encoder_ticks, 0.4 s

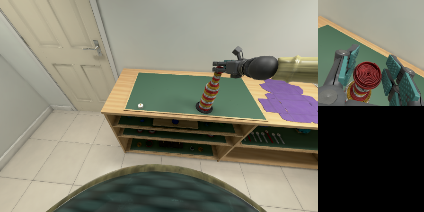R joints 147 61 31 128 37 32 82, 754 -274 345, 85 27 -46, 30 -95 1, 54. Torso joints 661. Base. Camera 127 6 688, 67 6 -74, 8 -100 0
3721,2741,2396,3504,2471,2408,2981,54,661,0,0,2048

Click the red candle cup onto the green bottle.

3694,2744,2403,3503,2448,2411,2993,43,660,0,0,2048
